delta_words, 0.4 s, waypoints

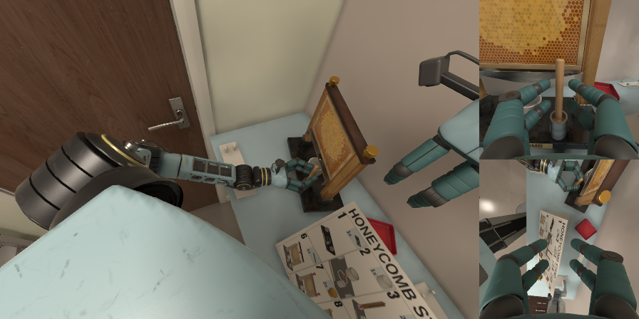R 238 228 117, 0 100 0, 88 0 48, 33, tips 18 -25 131, 19 25 131, -19 25 131, -19 -25 131. L 231 555 303, 100 0 5, 5 -1 -100, 25, tips 19 21 131, 19 -20 131, -19 -21 131, -19 20 131. Base. Camera 1519, 0 84 55, 100 0 0

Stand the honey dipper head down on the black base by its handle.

R right 0i500500500m500500500r500500500 L left 55 up 22 near 3 open 1t500501500i500499500m500500500r500501500 B500500500
